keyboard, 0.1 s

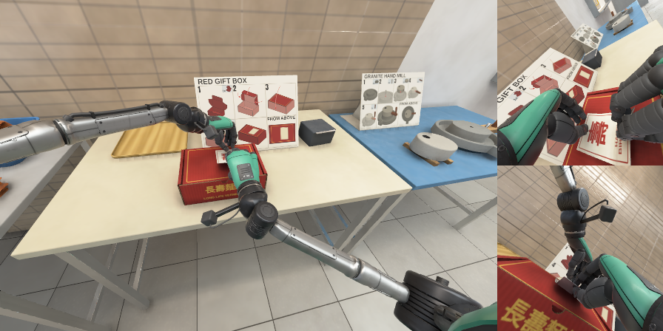R -41 344 409, -24 55 80, -16 -84 52, 0, tips 16 40 123, 21 51 125, 4 50 125, -12 46 121, -27 49 110. L -55 350 498, 16 97 19, -66 25 -71, 7, tips 15 -36 125, 21 -58 125, 4 -58 126, -12 -59 122, -28 -61 109. Base. Head -12 32. Camera 468, 2 66 75, 100 -3 0

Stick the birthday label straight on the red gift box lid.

L> f2 w1
